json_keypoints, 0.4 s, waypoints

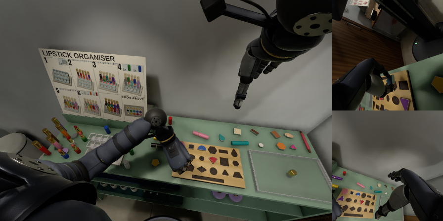R 441 -13 415, 0 0 -100, 100 0 0, 96, tips 15 -12 123, 21 106 124, 4 106 125, -13 107 122, -28 104 102. L 350 72 68, 27 -30 -92, 75 66 0, 9, tips 15 -29 125, 16 -61 126, 6 -44 66, -10 -42 59, -22 -41 53. Base. Camera 121 33 641, 60 27 -75, 41 -91 0
{"right": {"points": [440.8, -12.5, 534.9, 382.8, -12.7, 414.9, 498.8, -12.7, 415.0], "thumb": [14.9, -12.0, 123.1], "index": [21.1, 105.6, 124.2], "middle": [3.9, 106.3, 125.3], "ring": [-12.5, 106.7, 121.6], "little": [-28.2, 104.4, 102.2]}, "left": {"points": [317.9, 108.1, 177.6, 361.1, 81.9, 67.8, 339.3, 62.6, 67.7], "thumb": [15.5, -28.6, 124.5], "index": [16.0, -61.4, 125.5], "middle": [6.4, -44.1, 65.9], "ring": [-9.7, -41.6, 58.6], "little": [-21.9, -41.4, 53.0]}, "base": [0.0, 0.0, 0.000]}

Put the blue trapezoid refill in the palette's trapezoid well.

{"right": {"points": [440.8, -12.7, 535.0, 382.8, -12.7, 415.0, 498.8, -12.7, 415.0]}, "left": {"points": [379.9, -24.4, 166.6, 409.1, -65.0, 57.1, 390.9, -73.2, 57.0], "thumb": [17.5, -36.6, 122.5], "index": [16.9, -54.3, 123.6], "middle": [6.3, -44.0, 66.1], "ring": [-9.9, -41.1, 59.1], "little": [-21.4, -40.6, 53.6]}, "base": [0.0, 0.0, -0.001]}
